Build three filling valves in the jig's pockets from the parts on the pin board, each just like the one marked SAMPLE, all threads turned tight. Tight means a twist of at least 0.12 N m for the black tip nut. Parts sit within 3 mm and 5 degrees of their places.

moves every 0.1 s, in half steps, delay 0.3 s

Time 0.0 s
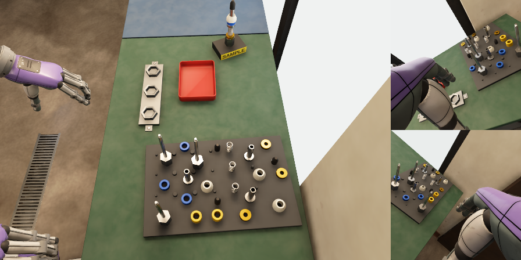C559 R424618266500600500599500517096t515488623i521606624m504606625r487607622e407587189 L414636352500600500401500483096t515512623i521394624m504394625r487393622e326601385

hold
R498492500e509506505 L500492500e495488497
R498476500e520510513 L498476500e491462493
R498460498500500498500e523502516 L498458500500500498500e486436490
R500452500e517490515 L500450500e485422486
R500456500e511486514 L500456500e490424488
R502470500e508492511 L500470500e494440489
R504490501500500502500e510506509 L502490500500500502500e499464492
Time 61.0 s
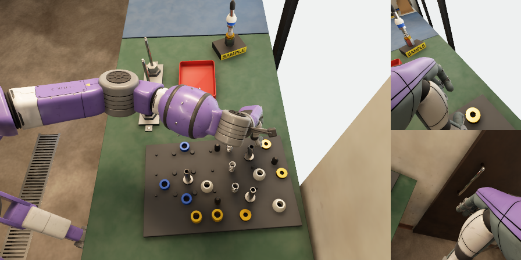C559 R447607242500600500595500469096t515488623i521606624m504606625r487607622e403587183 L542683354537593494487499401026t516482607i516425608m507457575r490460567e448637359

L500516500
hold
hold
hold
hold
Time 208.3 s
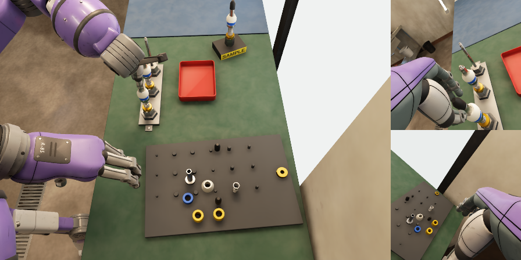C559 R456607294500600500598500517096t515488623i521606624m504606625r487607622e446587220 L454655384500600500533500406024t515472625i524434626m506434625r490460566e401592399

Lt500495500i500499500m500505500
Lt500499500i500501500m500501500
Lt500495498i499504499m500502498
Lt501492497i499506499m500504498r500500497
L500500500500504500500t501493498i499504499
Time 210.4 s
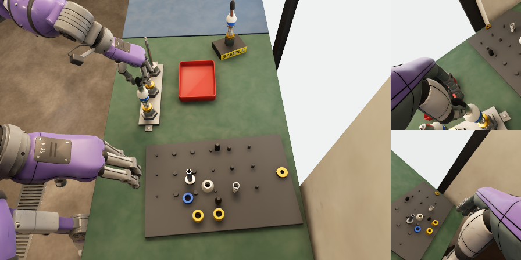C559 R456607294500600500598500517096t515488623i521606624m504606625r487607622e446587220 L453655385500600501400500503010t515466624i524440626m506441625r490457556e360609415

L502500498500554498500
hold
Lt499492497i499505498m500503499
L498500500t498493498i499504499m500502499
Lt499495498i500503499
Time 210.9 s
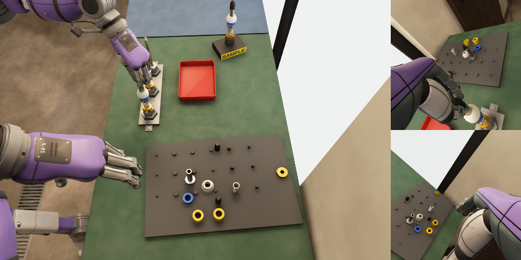C559 R457607294500600500598500517096t515488623i521606624m504606625r487607622e446587220 L453655385500600500428501570010t515466624i524440626m506441625r490457556e365608415

L500500500500494500500t500498500i500501500m500501500
L500500500500484500500t501500500i500499500m500499500
L500500500500462502500t501501500i500498500
L500500500500440502500t501501500i500497500m500498500
L500500498500422500500t501502500i500497500m500498500
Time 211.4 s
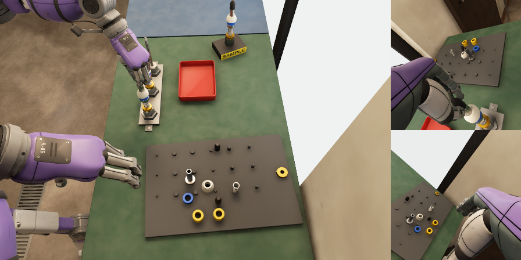C559 R456607294500600500598500517096t515488623i521606624m504606625r487607622e446587220 L453655385500600500428500569011t514466624i524440625m506440625r490457556e365609415

L498500498500410500500t501505500i500495500m500495500r500501502
L500500498500406500500t500504500r500501505
L502500498500400500500i500498500r500501505e522484496
L504498497500396498500r500501506
L504498499500392498500r500501505e571460488
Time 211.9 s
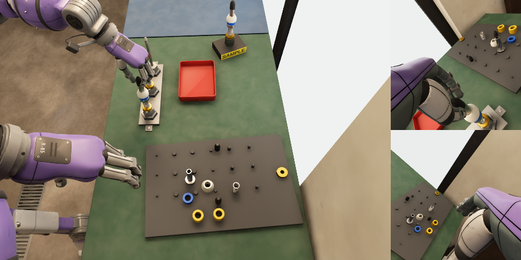C559 R456607294500600500598500517096t515488623i521606624m504606625r487607622e446587220 L453655385499600500402499521018t515470625i524436626m506437625r490458557e360610415

L502502500500390500500
L502498502502388502500
L502500500500388502500r500500501e607454462
L502500500500390502500
L502500500500388502500e593470452
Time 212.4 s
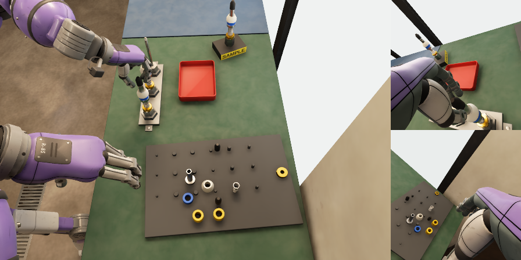C559 R456607294500600500598500517096t515488623i521606624m504606625r487607622e446587220 L453655384500600499425500434023t515472625i524434626m506434625r490460565e373603413

L500502500500386502500e584462445
L500500500502418502500e555464456
L500498500502460502500
hold
hold
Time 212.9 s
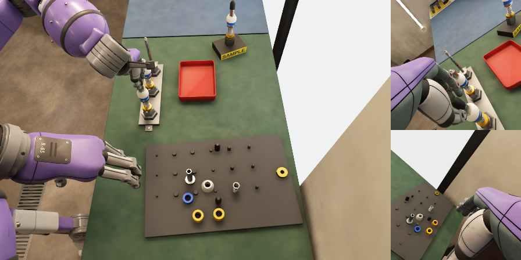C559 R456607294500600500598500517096t515488623i521606624m504606625r487607622e446587220 L454655385500600499516499401023t515472625i524434626m506434625r490460566e397594402

Lt500499500i500501500
Lt500494500i500506500m501505500
hold
Lt500495500i500506500m500505500
Lt500495500i500506500m500505500
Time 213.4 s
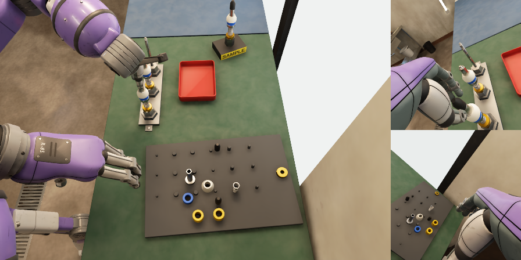C559 R456607294500600500598500517096t515488623i521606624m504606625r487607622e446587220 L454655385500600500533500406023t515472625i524434626m506434625r490460566e401592399

Lt499500500i500501500m500505500
Lt500498499i499503499m500501500
Lt500493498i499504499m500501499r500500499
Lt501489497i499505498m499502498r500500497
L500500500500504500500i499505498m500503498
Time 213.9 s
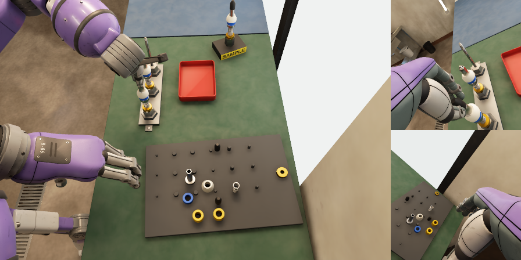C559 R456607294500600500598500517096t515488623i521606624m504606625r487607622e446587220 L454655385500600500533500406012t515468625i524441626m507441626r490460566e401592399

L500500500500512500500i499506498m500504498r500500497
L500500500500540500500r500500497
L500500500500574498500e450498529
L498500500498594498500t501490497r500499497
L498500498500600500500t501489497i498507498m499505499r500499497
L498500500500602500500t501488496m499505498
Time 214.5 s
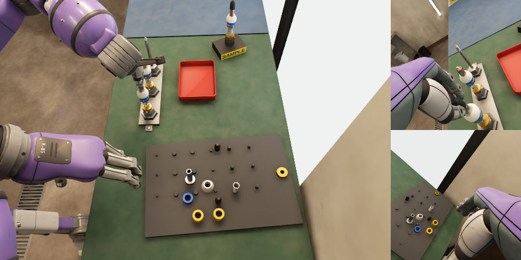C559 R457607293500600500598500517096t515488623i521606624m504606625r487607622e446587220 L454655385500600500513500401010t515466625i524441626m507440625r490459561e395592402

L498500500500604500500r500499497
L498500500500604500500i499508497e403568537
L498500500500604500500r500499498
L499500504500604500500
L498500502498602500500
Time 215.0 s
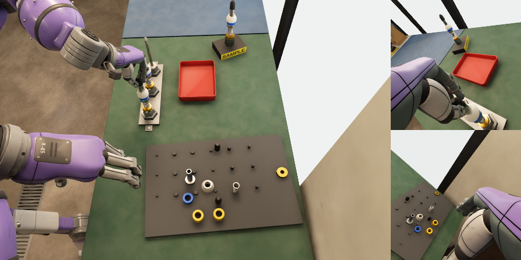C559 R456607294500600500598500517096t515488623i521606624m504606625r487607622e446587220 L453655385500600500436500423009t516465624i524441626m506441625r490458558e377598411

L500500502498600500500
L500500502498598498500
L500500502498594498500
L500500502500596500500
Re500500498 L502500502500584500500t499489496e540480497
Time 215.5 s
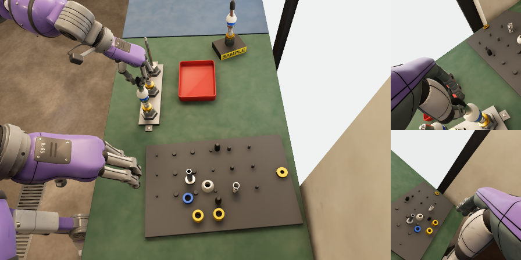C559 R456607294500600500598500517096t515488623i521606624m504606625r487607622e446587220 L453655385499600501400499505009t516465624i525442625m505441625r490457556e360610415

L502500500500550498500
hold
hold
hold
L500498500500494502500t500492498i498504499m500503499
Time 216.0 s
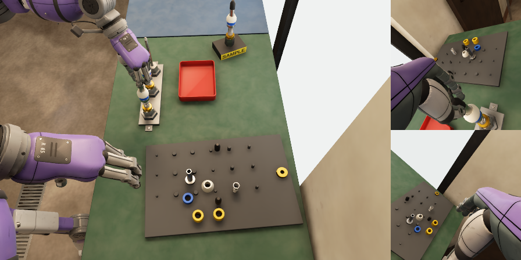C559 R457607294500600500598500517096t515488623i521606624m504606625r487607622e445587220 L453655385500600500428500570009t516465624i525442625m505441625r490457556e365608415

L500498500500486502500t500498500i500501500m500501500
L500500500500464500500t500501500i500499500m500499500
L500500500500442500500t500501500i500499500m500499500
L498500498500422500500t501502500i500498500m500498500
L500500498500412500500t501502500i500498500m500498500
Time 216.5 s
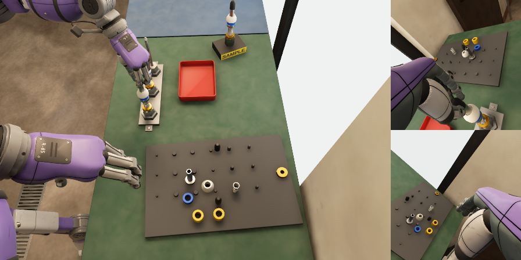C559 R456607294500600500598500517096t515488623i521606624m504606625r487607622e446587220 L453655385500600500426500567010t515466624i525442626m505440625r490457556e365608415

L500500498500404500500t500505500i500493500m500495500r500501502
L502500500500400500500t500504500r500501505
L502500500500396498500i499496500m501497500r500503506e544474495
Re502504500 L502500500500392498500t500501500m501500500r500502506
L504498499500388500500r500501505e592448480
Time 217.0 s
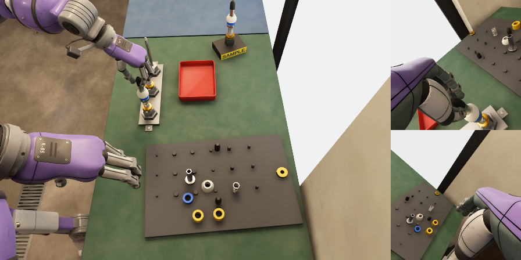C559 R456607294500600500598500517096t515488623i521606624m504606625r487607622e446587220 L453655385499600500400499505017t516469625i525438626m505436625r490458556e360610415

L502502500500388502500r500500504
L504496501502388502500
L502500500500390502500e601468459
L502500500500388502500
L500502500500388502500e584468447
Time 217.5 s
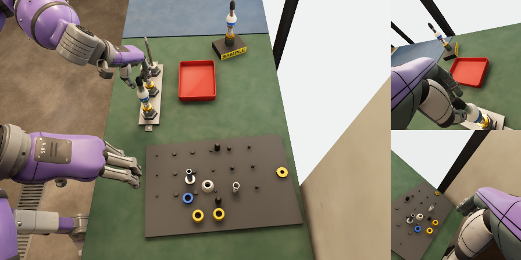C559 R456607294500600500598500517096t515488623i521606624m504606625r487607622e446587221 L453655385500600499439500421023t515472624i524434626m506434625r490460565e378601412

L500502498500412502500e559466455
L500496500502456500500
L500498500
hold
hold
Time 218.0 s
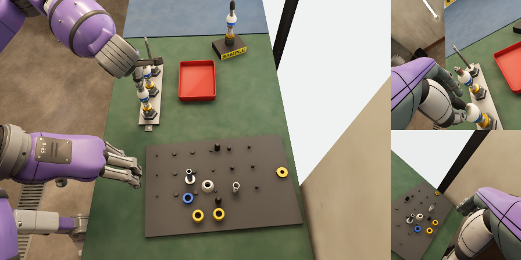C559 R457607293500600500598500517096t515488623i521606624m504606625r487607622e446587221 L454655385500600500528500404023t515472624i524434626m506434625r490460566e399593400

L500500500500500500500
Lt500497500i500504500m500503500
Lt500495500i500506500m500505500
Lt500495500i500507500m500505500
Lt500495500i500507500m500505500
Lt500495500i500507500m500505500
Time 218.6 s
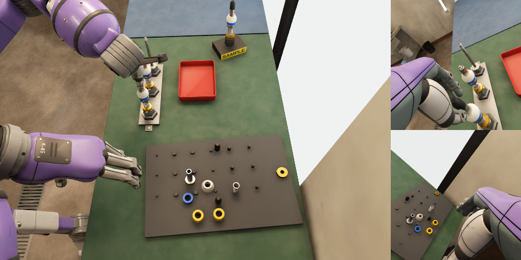C559 R456607293500600500598500517096t515488623i521606624m504606625r487607622e446587221 L454655385500600500533500406022t515472625i524435626m506435625r490460566e400592400

Lt499500500i499501499m500506500
Lt500495498i499504498m500502499
Lt501490497i498505498m500503498r500499498
Lt501489497m500502498r500500497
L500500498500508500500
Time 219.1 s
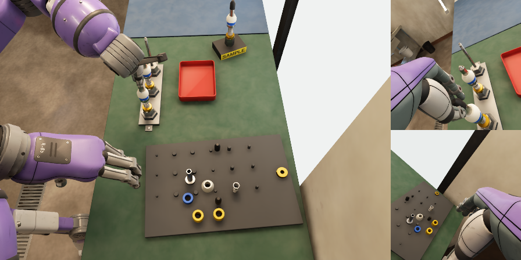C559 R456607294500600500598500517096t515488623i521606624m504606625r487607622e446587221 L454655385500600500533500406012t515468625i525442627m507441626r490460566e400592400

L500500498500520500500t501491497r500500497
L500502500500552500500i499506498r500500497
L500502500500584500500e445502532
L498500500500600500500m499504498r500499497
L498500498498602500500t500490497i499507498
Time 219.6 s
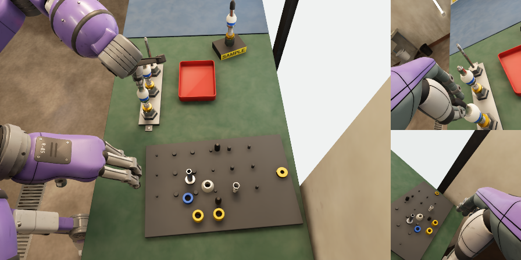C559 R456607294500600500598500517096t515488623i521606624m504606625r487607622e446587221 L454655385500600500527500404011t515467624i524441626m507441626r490460563e399592400

L498500498500602500500t500489497m500505498r500499497
L498500500500604500500
L498500500500604500500t500489497r500499498
L498500502500602500500
L498502502500602500500
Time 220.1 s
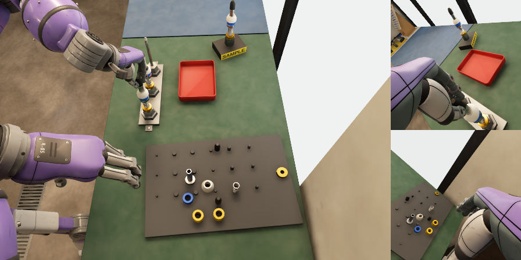C559 R456607294500600500598500517096t515488623i521606624m504606625r487607622e446587221 L453655384500600500446500416010t516466624i524442626m506441625r490459558e381597410

L498502502498600500500
L498500502498598500500
L501502504498594500500
L501502504500596500500
L500500502500598500500
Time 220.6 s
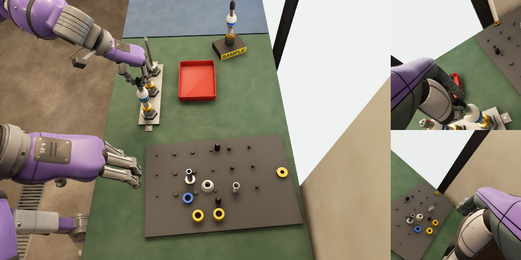C559 R456607294500600500598500517096t515488623i521606624m504606625r487607622e446587221 L453655384499600500400499493010t516466624i524442626m507441625r490458556e361609415

L502500500500574498500
L502500500500538498500
hold
hold
L500500498500498500500r500499499
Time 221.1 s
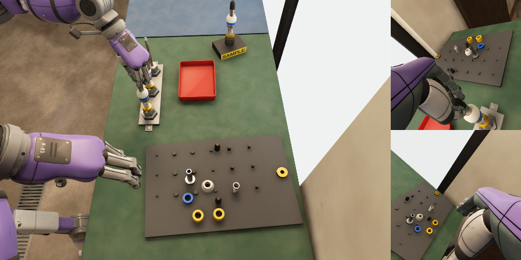C559 R456607294500600500598500517096t515488623i521606624m504606625r487607622e446587221 L453655385500600500426500567010t516466624i524442626m507441625r490458556e365609415

L500500498500494500500t500495499i499503499m500502499
L500500500500486500500t500501500i500499500m500499500r500501500
L498500500500464500500r500501501
L498500500500442500500t500502500i500498500m500498500
L498500498500424500500t500502500i500498500m500498500
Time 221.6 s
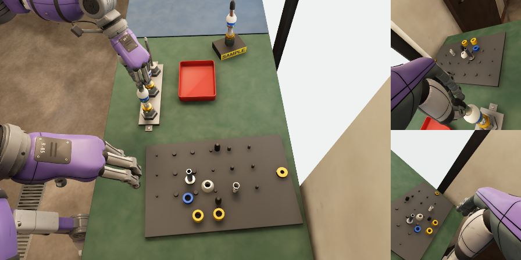C559 R456607294500600500598500517096t515488623i521606624m504606625r487607622e446587221 L453655385500600500428500569010t515467624i524442626m507441625r490457555e365609415

L500500498500412500500t501503500i500497500m500497500
L502500498500404500500t500504500i500493500m500495500r500501504
L502500500500400500500t500503500i499494499m500495499r500501505e522484496
L502500500500396498500i499496499r500501505
L504498499500392498500m499500500r500501505e567462491
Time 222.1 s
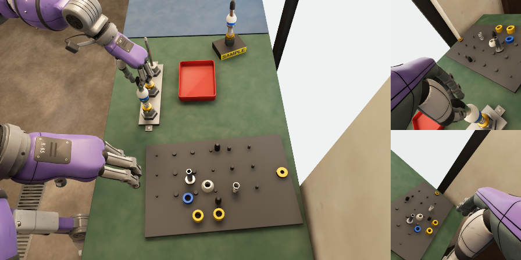C559 R456607294500600500598500517096t515488623i521606624m504606625r487607622e446587221 L453655385499600500403499523017t515470625i524439626m507437626r490458556e359611415

L502500500500390500500m500501500r500501504
L502498500500388500500i500501500r500500503e603454472
L502500500500388502500r500500502
L502502500500390502500e604466456
L502502500500390502500e593466452
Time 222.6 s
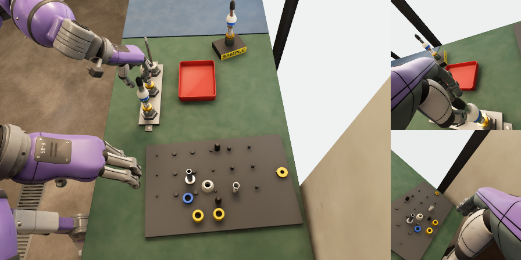C559 R456607294500600500598500517096t515488623i521606624m504606625r487607622e446587221 L453655385500600499431500427024t515473624i523433625m506433625r490460565e378602412

L502502500500390502500e580460448
L502498500500412502500e561462453
L500498500500454502500
hold
L498502500
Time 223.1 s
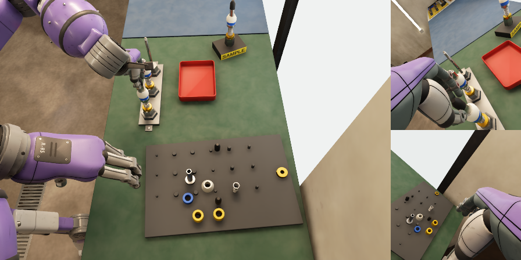C559 R456607294500600500598500517096t515488623i521606624m504606625r487607622e446587221 L454655385501600499513499401024t515473625i524434625m507434625r490460566e397594402

hold
Lt500495500i500504500m500504500
hold
Lt500495500i500504500m500504500
Lt500495500i500505500m500505500
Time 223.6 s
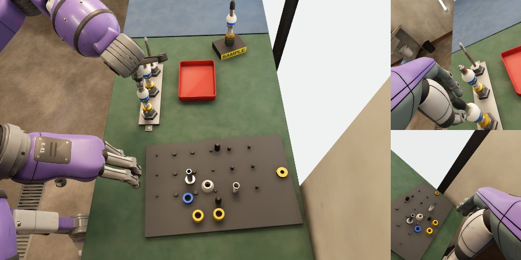C559 R456607294500600500598500517096t515488623i521606624m504606625r487607622e446587221 L454655385500600500533500406024t515473625i524434625m507434625r490460566e400592399

Lt500495500
Lt499500500i500499500m500505500
Lt500496498i500502499m500501499
Lt500491497i499504498m499502498r500500498
Lr500500497
Li499504499m500503499
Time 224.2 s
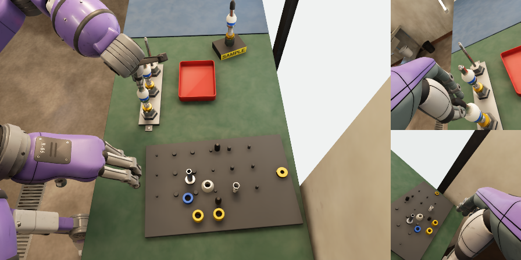C559 R456607294500600500598500517096t515488623i521606624m504606625r487607622e446587221 L454655385500600500533500406013t515467625i524439626m507440626r490460566e400592399

L500500500500504500500m500503499r500500497
L500500500500510500500r500500497
L498500500500534500500t501492498
L498500500500570500500i499505499r500499497e456500526
L498500500500596500500
L498500500500602500500t500491497i499506498m500504498r500499497
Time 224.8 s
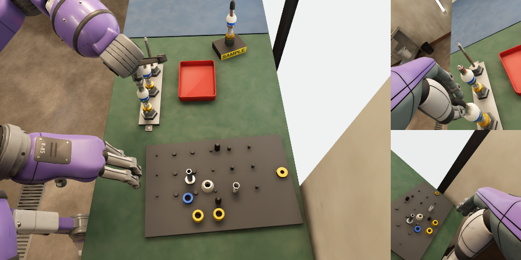C559 R456607293500600500598500517096t515488623i521606624m504606625r487607622e446587221 L454655385500600500530500405011t515466624i524439625m506440625r490460562e400592400

L498500500500604498500t500490497
L498500500500602498500r500499498
L498500500500604500500
L498500500500604500500r500499499
L500500502498604500500
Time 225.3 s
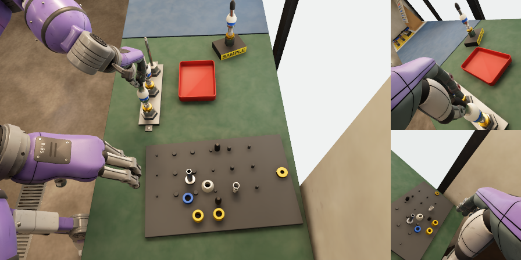C559 R456607294500600500598500517096t515488623i521606624m504606625r487607622e446587221 L453655385500600500453500412010t516465624i524440625m506440624r490459558e383596409

L500500502498604500500
L500500502498600498500
L500500502498598498500
L501500504500594498500
L501500504500596500500
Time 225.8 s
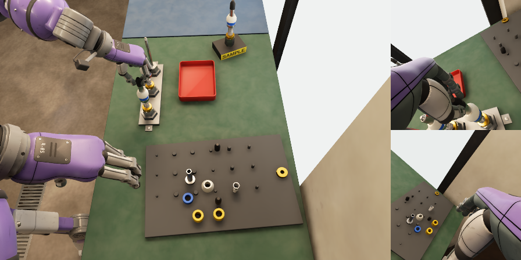C559 R456607294500600500598500517096t515488623i521606624m504606625r487607622e446587221 L453655385499600501401499485010t516465624i524440625m506440624r490457556e362608415

L500500502500586500500
L502500498500552498500
hold
hold
Lt499490497m500504499
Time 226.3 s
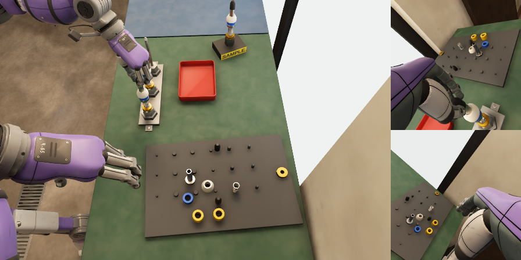C559 R456607294500600500598500517096t515488623i521606624m504606625r487607622e446587221 L453655385499600500423499564010t516465624i524440625m506440624r490457556e364609415

L500500500t499492498i499504499m500503500
L500500500500494500500t500497500i500501500m500501500
L500500500500486500500t500501500i500499500m500500499
L498500500500464502500i500499500m500499500
L498500500500444502500t501502500i500498500m500498500
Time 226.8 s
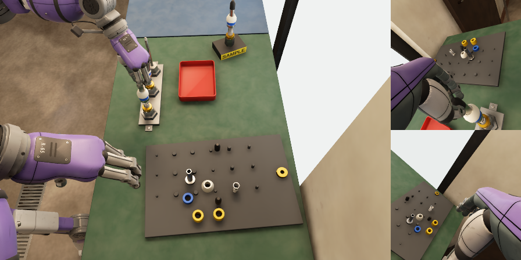C559 R456607294500600500598500517096t515488623i521606624m504606625r487607622e446587221 L453655385500600500429500570010t515465624i524440625m506440625r490457556e365608415

L500500498500424500500t501502500i500497500m500497500
L500500498500412498500t501504500i500496500m500496500
L500500498500404498500m500496500
L502500500500400500500t500503500m500498500r500501501e520484497
L504500499500396500500t499502500r500501505
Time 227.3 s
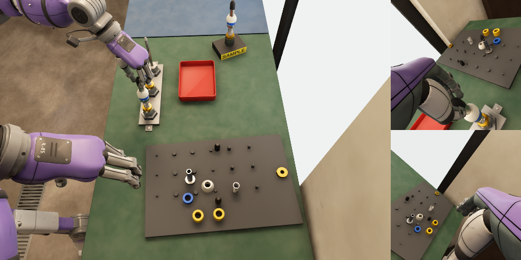C559 R456607294500600500598500517096t515488623i521606624m504606625r487607622e446587221 L453655385499600501407499538016t516468625i524437625m506437625r490457556e360610415

L504498499500394500500r500502506e567458491
L502502500500390500500r500502506
L502498500500388500500r500501505
L502500500500390500500e603460464
L502500500500388502500
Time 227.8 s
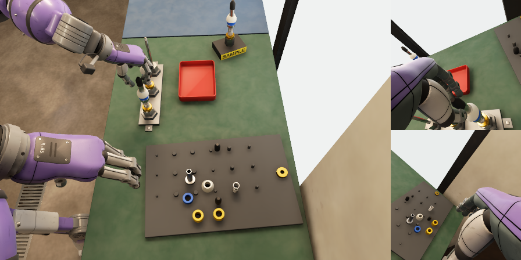C559 R456607294500600500598500517096t515488623i521606624m504606625r487607622e446587220 L453655385499600499413499452023t515472625i524434626m506434625r490459560e368606414

L502500500500388502500r500500501e597472451
L500502498501388504500e584464447
L500502500500412502500e559466455
L500500500502456502500
L500498500
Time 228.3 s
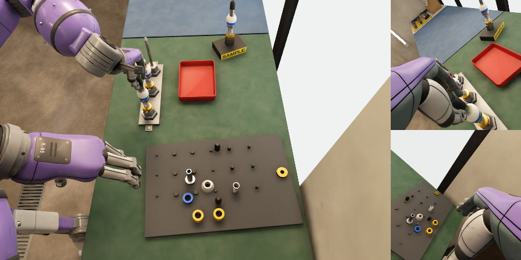C559 R456607294500600500598500517096t515488623i521606624m504606625r487607622e446587221 L454655385501600499494499400023t515472625i524434626m506434625r490460565e393597405

L500500500500500500500
L500500500
hold
Lt500494500i500505500m500504500
hold
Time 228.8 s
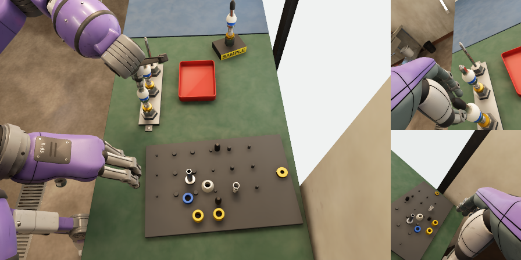C559 R456607294500600500598500517096t515488623i521606624m504606625r487607622e446587221 L454655385500600500534500406023t515472625i524434626m506434625r490460566e401592399

Lt500494500i500506500m500504501
Lt500495500i500506500m500504501
Lt500500499i500501500m500505500
Lt500500499m500506499
Lt500496499i499504499m500502499
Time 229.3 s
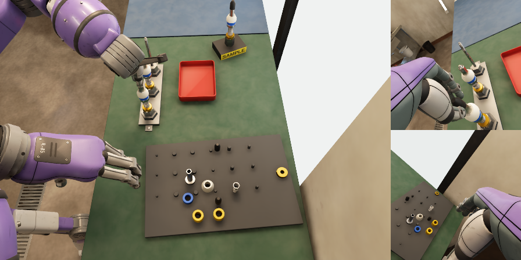C559 R456607294500600500598500517096t515488623i521606624m504606625r487607622e446587221 L454655385500600500533500406014t515467625i524439626m506438626r490460566e400592400

Lt500490498i499506499m500502499r500500499
Lt501487497i499507498m500503498r500500497
Lt501489497
L500500500500504500500r500500497
L500500500500512500500r500500497
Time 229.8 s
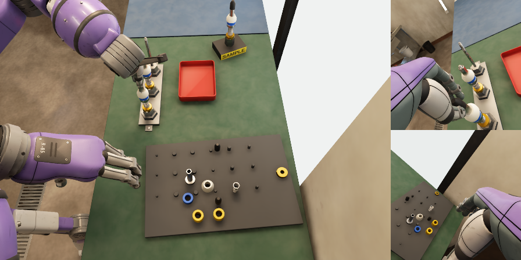C559 R456607294500600500598500517096t515488623i521606624m504606625r487607622e446587221 L454655385500600500533500406011t515466625i524441626m506441626r490460565e400592400

L500500500500536500500
L500500500500570500500r500499497
L498500500500594500500e433506538
L498500500500600500500m500504498r500499497
L498500498500604500500t501488497i498507498m500505498
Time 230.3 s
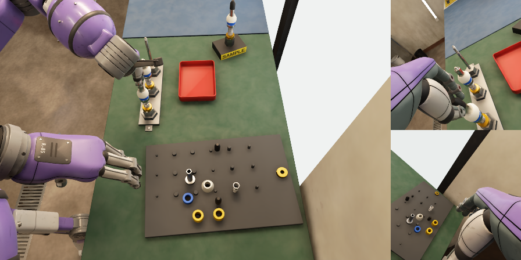C559 R457607293500600500598500517096t515488623i521606624m504606625r487607622e446587221 L454655385500600500515500401010t515466625i524441626m506441625r490460560e399593401

L498500500500602500500t501487496r500499498
L498500500500604500500i498508498
L498500500500604500500r500499499
L498500500500604500500i499509497m499506498r500499499
L498500502498600500500
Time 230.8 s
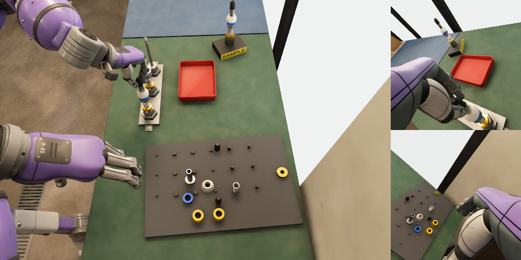C559 R456607294500600500598500517096t515488623i521606624m504606625r487607622e446587221 L453655385500600500431500428010t515465625i524441626m506441625r490458557e378599411

L500500502498600500500
L500500502498596500500
L500500502500594500500
L500500502500594500500
L500500502500590498500
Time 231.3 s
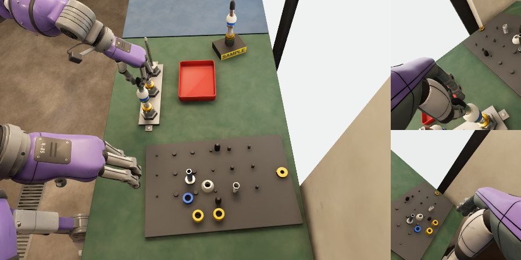C559 R456607294500600500598500517096t515488623i521606624m504606625r487607622e446587221 L453655385499600500401499511009t515465625i525442626m505441626r490457556e360609415

L502498500500556498500
L500498498500522500500t499489497i498507498m501504498e513490496
Lt498491498i498506498m501502499
Lt498490497
L500500500t498492498i498506498
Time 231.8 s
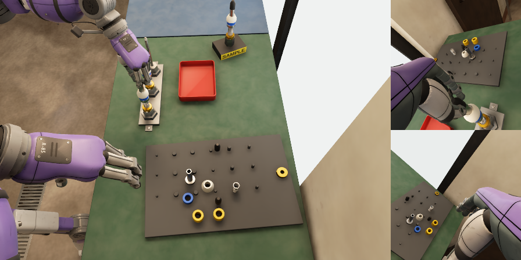C559 R457607294500600500598500517096t515488623i521606624m504606625r487607622e446587221 L453655385500600500428500570009t517465625i525442626m505442625r490457556e365609415

L500500500500494500500t500497499i500502499m500501499
L500500498500486500500t500501500i501500500m499500500
L500500498500466500500t500501500i500499500m500499500
L498500500500444500500t500502500i500498500m500498500
L498500500500424500500t500502500i499497500m500497500
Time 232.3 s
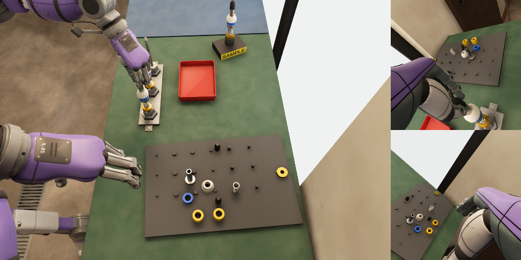C559 R456607294500600500598500517096t515488623i521606624m504606625r487607622e446587220 L453655385500600500427500568010t517466625i525441626m506441626r490457556e365608415

L500500498500420500500t500505500i500493500m500494500r500501502
L502498498500446498500t499505499i499494499m500493499r500501505
Lt499503499m501495499r500503506
Li499499500m501499500r500502506
Lt499500500r500501505
